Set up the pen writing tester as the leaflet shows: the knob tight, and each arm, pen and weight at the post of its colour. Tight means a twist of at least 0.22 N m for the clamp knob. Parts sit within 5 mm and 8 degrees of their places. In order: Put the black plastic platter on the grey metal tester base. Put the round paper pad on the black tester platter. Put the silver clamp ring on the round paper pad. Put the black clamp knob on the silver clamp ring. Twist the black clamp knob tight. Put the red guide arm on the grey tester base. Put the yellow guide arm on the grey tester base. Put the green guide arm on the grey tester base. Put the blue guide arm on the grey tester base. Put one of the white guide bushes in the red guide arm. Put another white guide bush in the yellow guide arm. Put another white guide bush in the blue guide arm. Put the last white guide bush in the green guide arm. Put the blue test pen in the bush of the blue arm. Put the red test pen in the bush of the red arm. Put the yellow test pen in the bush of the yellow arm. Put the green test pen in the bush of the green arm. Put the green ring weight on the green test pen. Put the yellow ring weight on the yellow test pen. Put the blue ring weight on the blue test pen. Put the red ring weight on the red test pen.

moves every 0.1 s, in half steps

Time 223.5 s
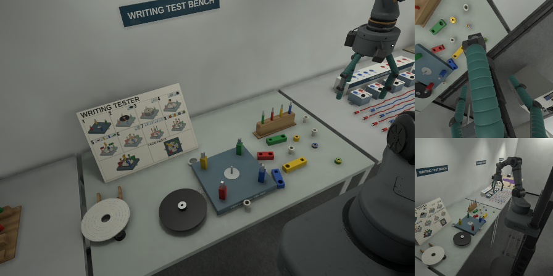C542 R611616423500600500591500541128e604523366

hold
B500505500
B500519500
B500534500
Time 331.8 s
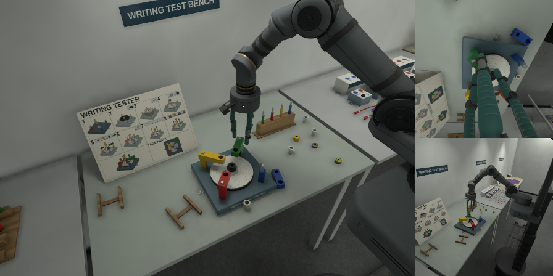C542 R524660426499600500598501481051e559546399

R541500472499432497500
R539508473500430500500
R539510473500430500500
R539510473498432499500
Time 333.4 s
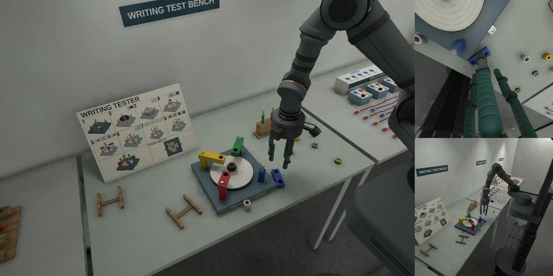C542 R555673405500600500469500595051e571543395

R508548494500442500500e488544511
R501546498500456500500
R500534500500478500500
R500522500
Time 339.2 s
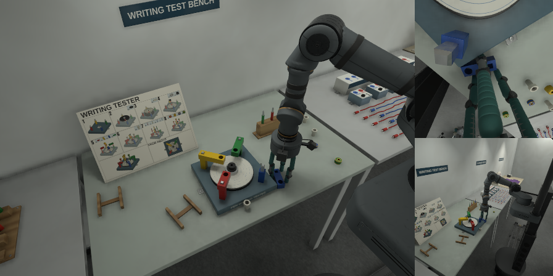C542 R557694405501600500442500581050e565562400

R500500500500500500486
hold
hold
hold
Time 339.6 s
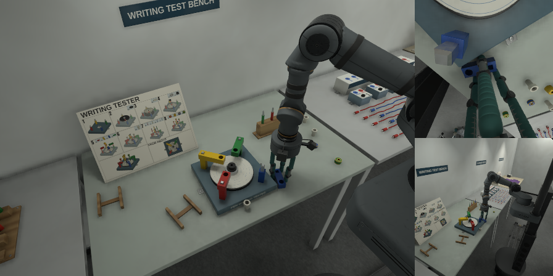C542 R557694405501600500442500581042e565562400

hold
hold
R500500500500500500493
R500500500500500500504
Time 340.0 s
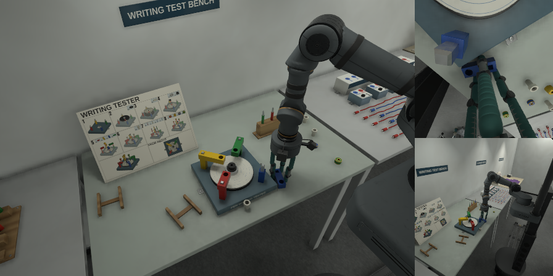C542 R557694405501600500442500581041e565562400

hold
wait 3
R500482500
R500462500500502500500e530468485
R500438500500504500500
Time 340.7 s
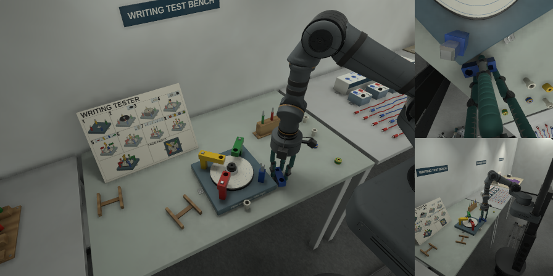C542 R557690405501600500442500582041e568558399

R503424499499510502500
R501430498500532500500
R498442499499556497500
R500448500499566497500
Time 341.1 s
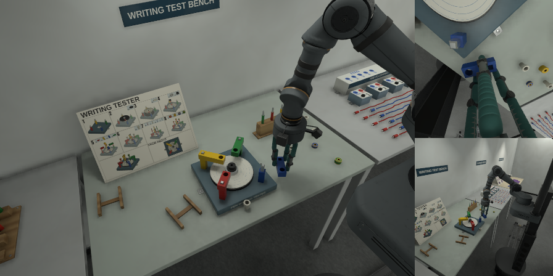C542 R557677405500600500456500590041e575546395

R500448500500568500500
R498450499500570500500
R492452497500570500500
R481458494500568500500
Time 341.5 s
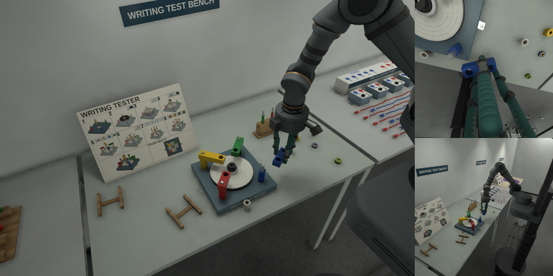C542 R556665405500600500513500599041e579538391

R470464490500568500500
R460472487500570500500
R456480485500570500500
R454486487500568500500
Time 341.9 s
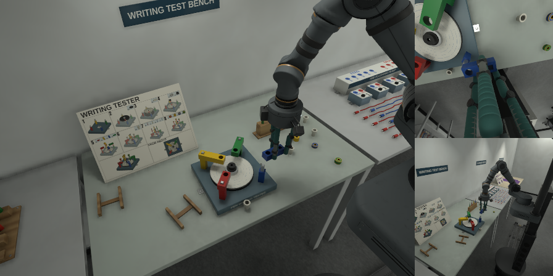C542 R550659402500600500555500583041e577534387

R452490486500568500500
R453494484500570500500
R453500482500568500500
R455512485499560502500
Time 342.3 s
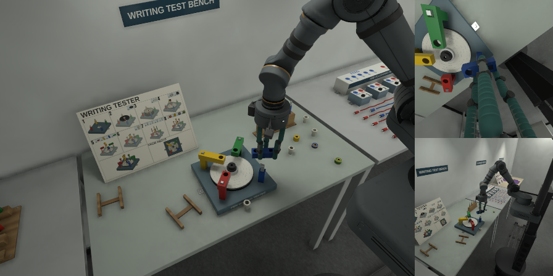C542 R538657398500600499592500540041e571535385

R462522487499550502500
R475524492499530502500e481522500
R489520496502512501500
R500512500
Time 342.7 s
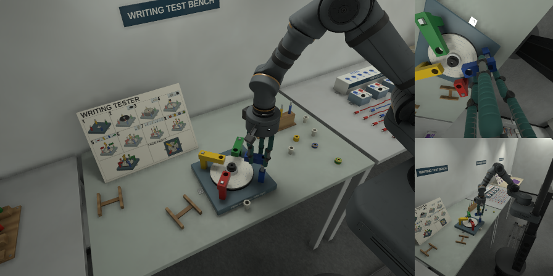C542 R533662396500600499599500516041e565539384

R500506500
hold
hold
R500500500
hold
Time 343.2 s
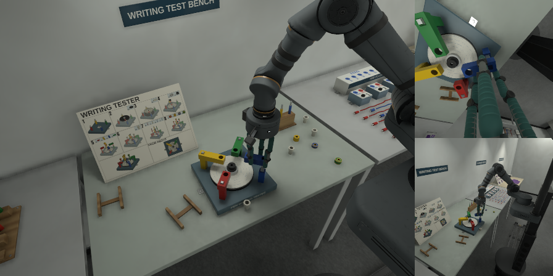C542 R533662396500600500599500516041e565540384

hold
R502504501
R502508501
R502512501
R502512501
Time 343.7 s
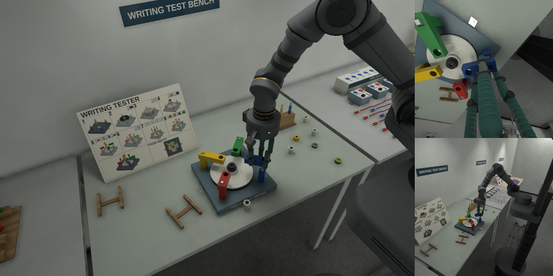C542 R533664396500600500599500516041e564541385

R500512500
R500510500
R500510500
R500512500
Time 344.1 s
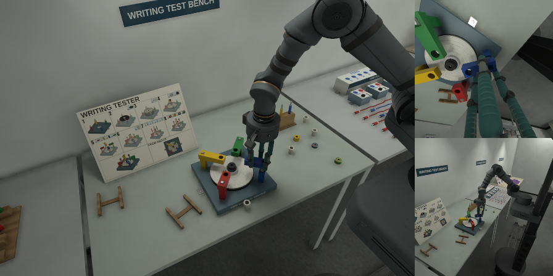C542 R533666396500600500599500516041e563542385

R500512500
R500510500
R500510500500502500500
R500510500
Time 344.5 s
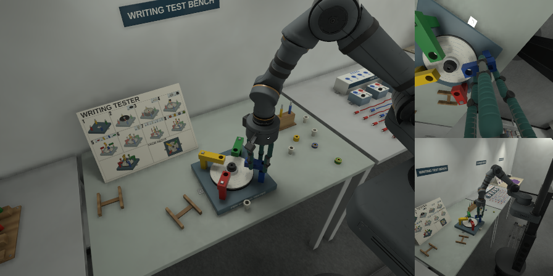C542 R533669396500600500599500516041e562544386

R500512500
R500512500
R500510500
R500508500
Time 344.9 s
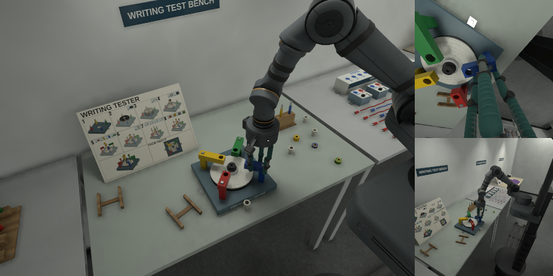C542 R533672396500600500599500516041e561546386

R500506500
hold
hold
R500502500498500499510
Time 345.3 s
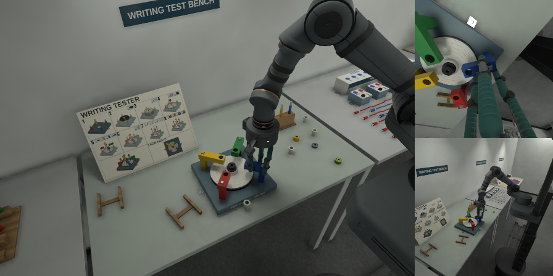C542 R533672396500600500599500516041e560546386

R500502500498500499509
hold
hold
R500494500
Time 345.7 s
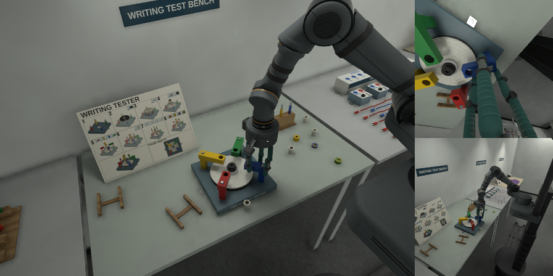C542 R533672396500600499599500516050e560547387

R500478500
R502460501500500500489
R507444504
R516444514500498500500
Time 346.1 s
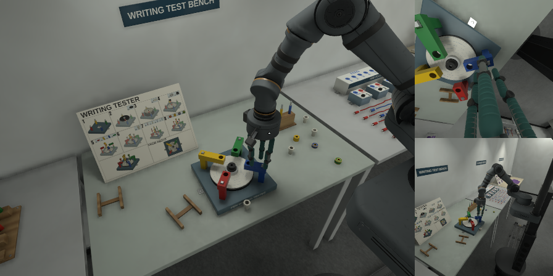C542 R534665397500600499599500516039e564541385

R537466534500496500500
R558492553500496500500
R569514565500496500500
R574526569500494500500
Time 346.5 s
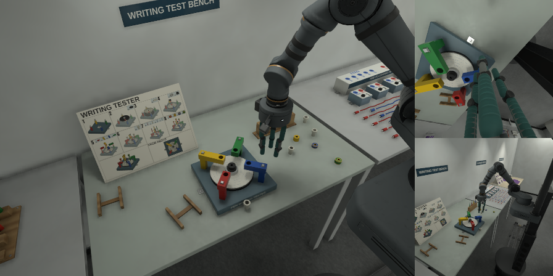C542 R544661407499600499598501518039e574538391

R574530569501492498500
R574528569501494498500
R571528570500494500500
R574532569502494501500
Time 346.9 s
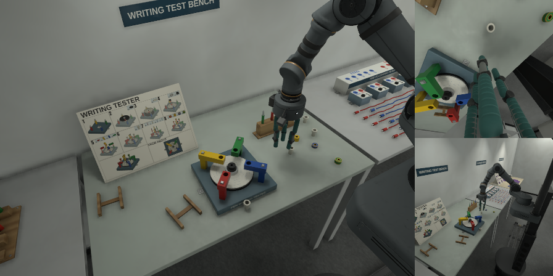C542 R561668424500600499597501524039e583543403

R572534569502494501500
R566538562503494499500
R549542548
R533544532502498501500
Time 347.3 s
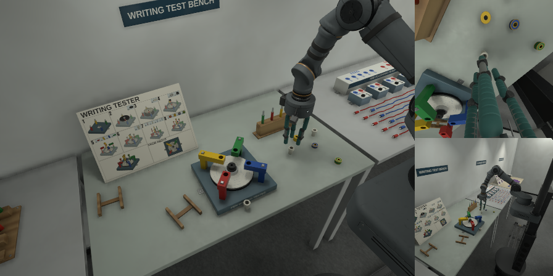C542 R574677437500600500596500527039e591550413

R518534516500498500500
R506522506
R499510502
R500506500
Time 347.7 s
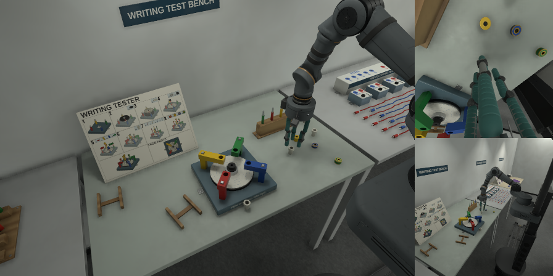C542 R576682438500600499596500528039e591555417

R500502500
hold
hold
hold
R500518500
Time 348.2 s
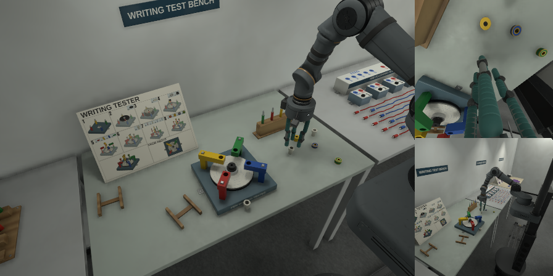C542 R576682438500600500596500528039e591555417

R500534500
R500540500
R499534502502500501500
R500520500
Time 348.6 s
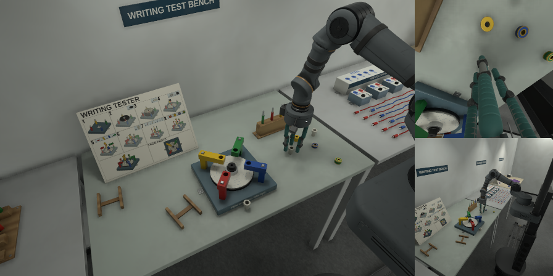C542 R576690438500600500596500528039e589561419

hold
hold
R500500500500500500477
hold
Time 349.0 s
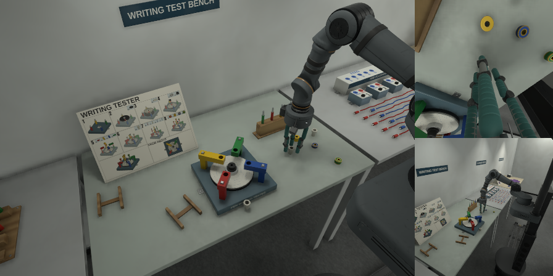C542 R576690438500600500596500528037e589561419

hold
hold
hold
hold
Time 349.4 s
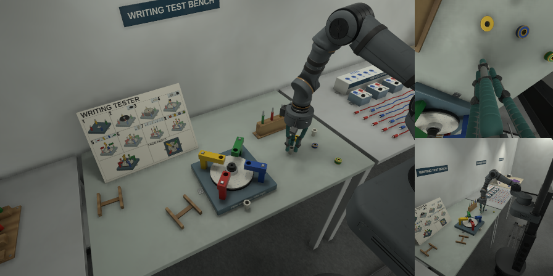C542 R576690438500600500596500528022e589561419

hold
R500500500500500500492
hold
hold
hold
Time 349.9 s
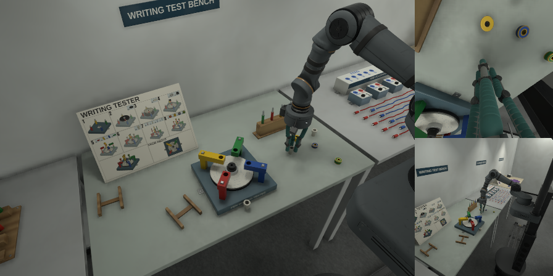C542 R576690438500600500596500528022e589561419

hold
hold
hold
R498480499
R493460496
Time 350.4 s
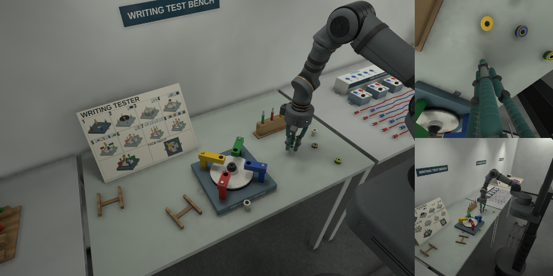C542 R575687438500600500596500528022e590560419

R476442483
R457434471
R437436462e472456451
R425446454
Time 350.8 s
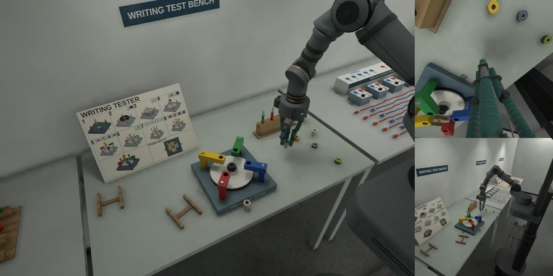C542 R565674431500600501596500528022e586549410

R422450449
R420452448
R420452448
R420452448
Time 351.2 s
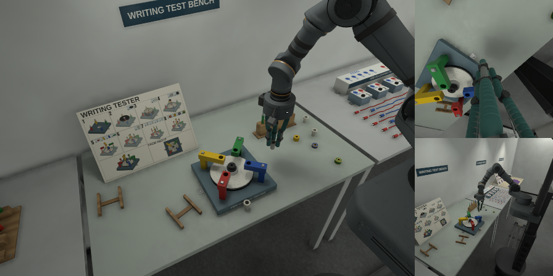C542 R548663420500600500596500528022e578542400

R422454450
R422456450
R422466450
R422478450
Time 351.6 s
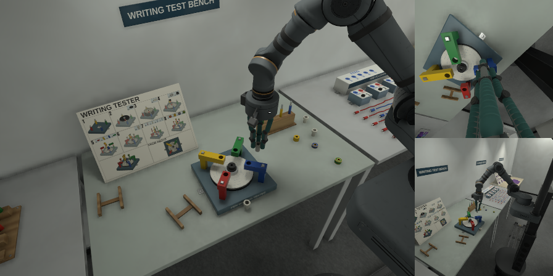C542 R534655410500600500596500528022e570538390

R418486449
R413490445
R412494443
R413500445
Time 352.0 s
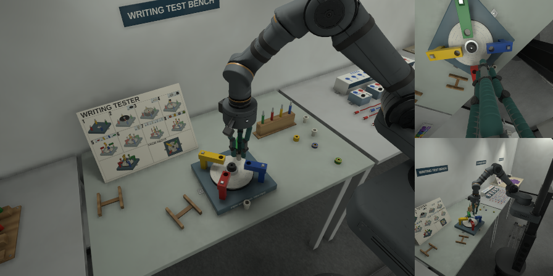C542 R513653396500600500596500528022e558540382

R429512455
R446524465
R468526481
R487522494
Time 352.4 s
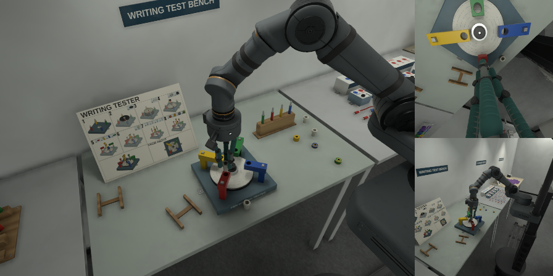C542 R504657389501600500596499528022e548545378

R498514499
R500508500
hold
hold
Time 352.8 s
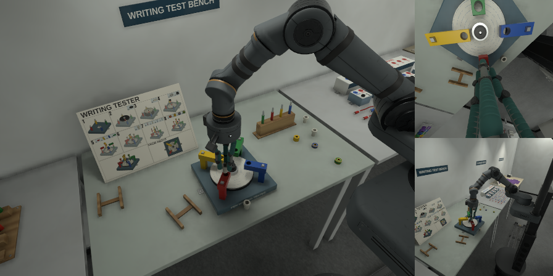C542 R503659389500600500596500528022e547546378

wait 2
R502502501
R503506499497500501500
R503510499495500503500
R502512501
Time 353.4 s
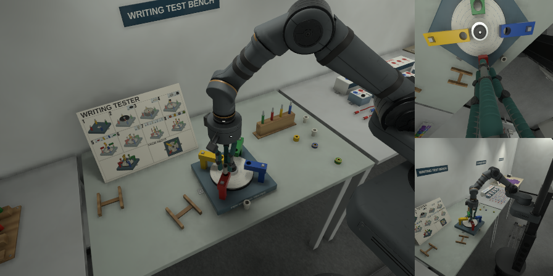C542 R504660389499600498596501528022e547547379

R500512500
R498510499
R499510497
R501512498
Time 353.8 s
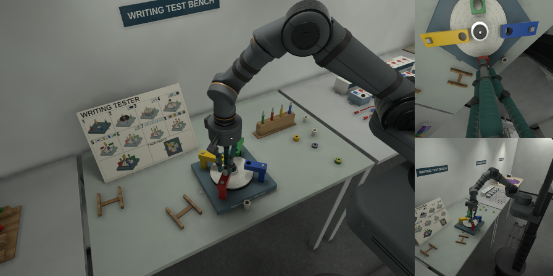C542 R504663389499600498596502528022e547548379

R500512500
R500500500
hold
hold
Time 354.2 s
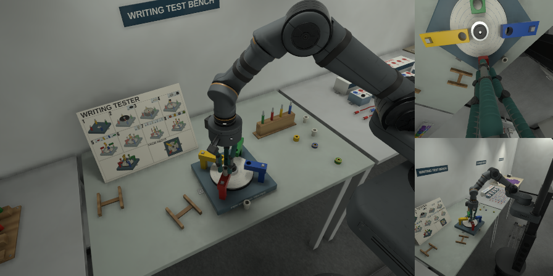C542 R503663389499600498596502528022e547548379

hold
hold
hold
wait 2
R502500501
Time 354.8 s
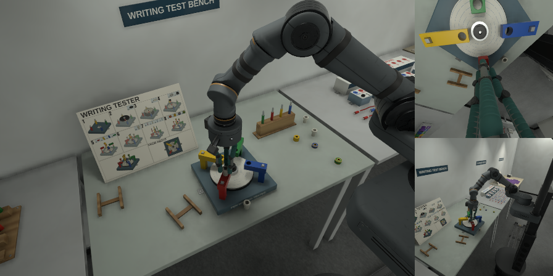C542 R504663389499600498596502528022e546548379

R502502501
hold
R500506500
R500510500
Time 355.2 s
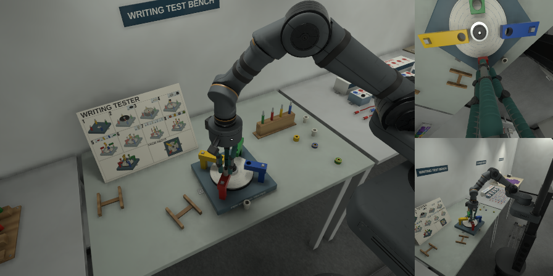C542 R504664389499600498596502528022e546549379

R500512500
R500510500
R500510500
R498510499
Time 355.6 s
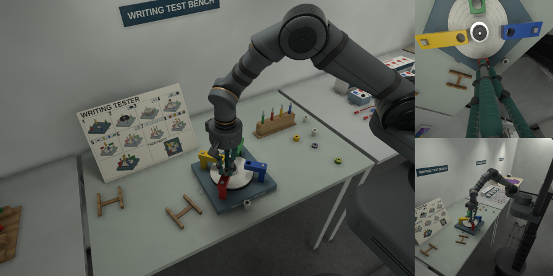C542 R504666389499600498596502528022e546550380

R498512499
R500512500
R500508500
hold
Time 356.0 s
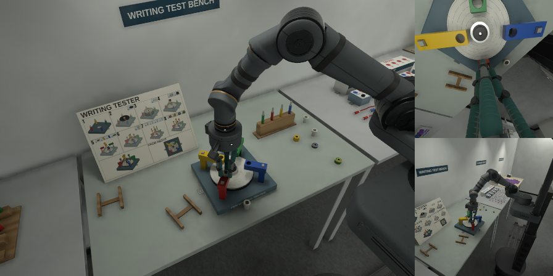C542 R504668389499600498596502528022e545551380

hold
R500500500501500498510
hold
R500502500500500500500
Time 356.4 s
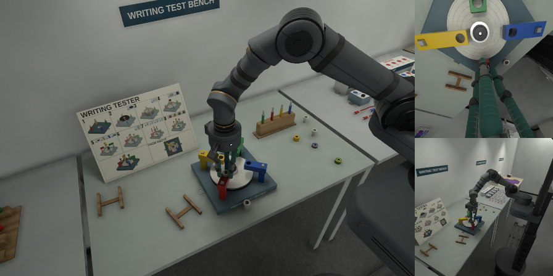C542 R504668389499600498596501528032e544552380

hold
R502500501
R500488500
R500470500500500500507
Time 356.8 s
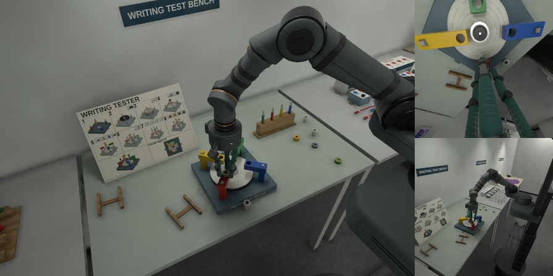C542 R504666389499600498596502528032e545551380

R510454508
R528450518
R549462536
R574486550
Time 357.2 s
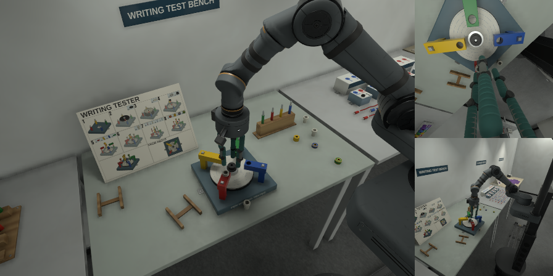C542 R511658395499600498596502528039e552544381

R588504559
R589512562501500498500
R589514562
R589516562
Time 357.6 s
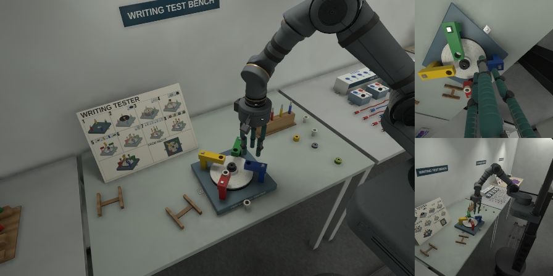C542 R530660408499600498596501528039e564541390

R589516562
R588516564
R588516564
R589516562
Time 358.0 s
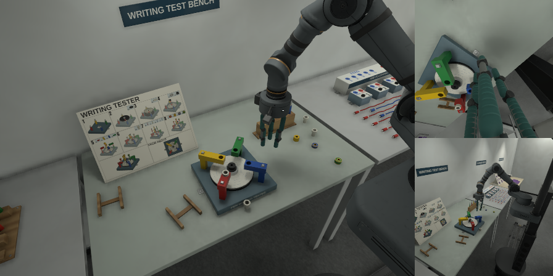C542 R549664422499600498596501528039e576542400

R589516562
R589514562503500499500
R589514562
R589516562
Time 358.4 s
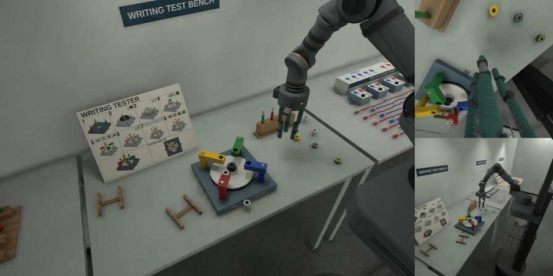C542 R568667436499600499596501528039e588544409

R589516562
R589516562
R588514564
R589516562
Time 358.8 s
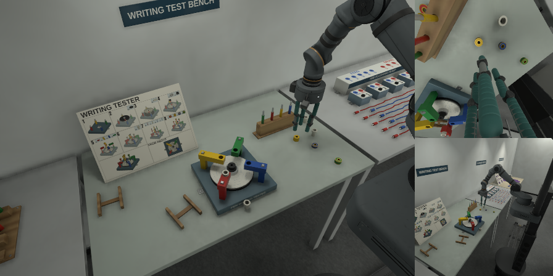C542 R587670450499600499596501528039e601548418

R589518562
R586520563503500499500
R576526555
R562536542
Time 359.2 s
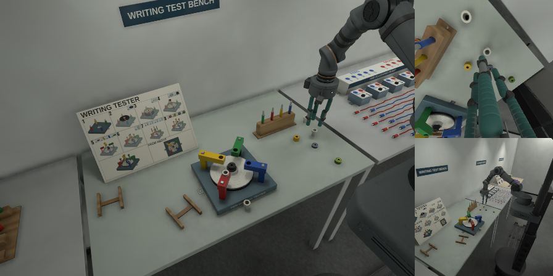C542 R605675462500600499596501528039e613555425

R539538528
R518530515
R504518506
R500510500
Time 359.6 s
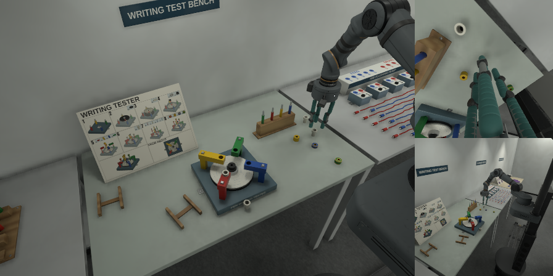C542 R608681465500600500596500528039e617561429

hold
hold
R500504500
R500518500
